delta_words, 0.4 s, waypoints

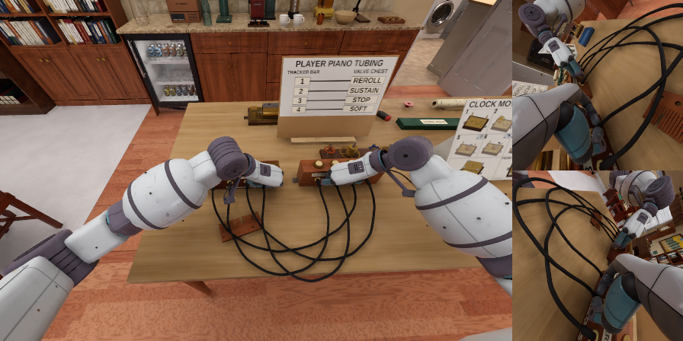R 284 557 413, 4 91 41, -100 6 -3, 0, tips 28 43 135, 27 69 135, 9 55 78. L 29 557 403, -7 91 40, -100 -5 -7, 0, tips 26 -42 135, 28 -68 136, 9 -55 78. Base. Head -8 50. Camera 1402, 0 76 64, 100 0 0

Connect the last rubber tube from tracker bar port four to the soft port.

R right 2 away 6 tipright 2t500522487i504481489m500500501 L left 1 down 1 away 6 tipaway 0t502478487i503519488m500500500 B500500500
